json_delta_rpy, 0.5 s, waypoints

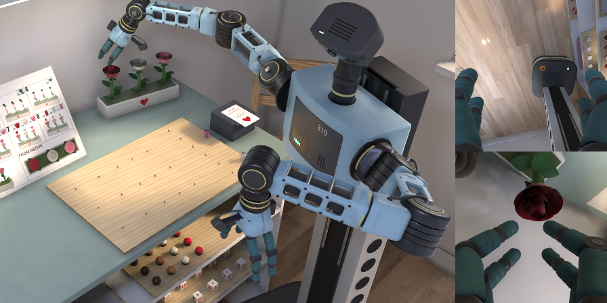R 367 -807 1017, 37 -33 -87, 67 74 0, 26, tips 19 -21 131, 19 21 131, -19 21 132, -19 -21 132. L 447 233 1110, 0 0 -100, 0 -100 0, 112, tips 19 66 131, 19 -66 131, -19 -66 131, -19 66 131. Base. Camera 960 917 2012, -43 -67 -61, -87 49 8

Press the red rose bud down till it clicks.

{"right": {"position": {"x": -7.2, "y": -8.2, "z": 2.1}, "rotation": {"roll": -0.3, "pitch": 0.3, "yaw": 0.0}, "grip": 0.22, "thumb": {"thumb_x": 0.0, "thumb_y": 0.2, "thumb_z": 0.0}, "index": {"index_x": 0.0, "index_y": -0.7, "index_z": 0.0}, "middle": {"middle_x": 0.0, "middle_y": 0.1, "middle_z": -0.1}, "ring": {"ring_x": 0.0, "ring_y": -0.1, "ring_z": -0.1}}, "left": {"position": {"x": -0.2, "y": 0.0, "z": 0.1}, "rotation": {"roll": -0.1, "pitch": -0.1, "yaw": 0.0}}, "base": {"forward": -0.2, "left": -0.1, "turn_left": 0.0}}
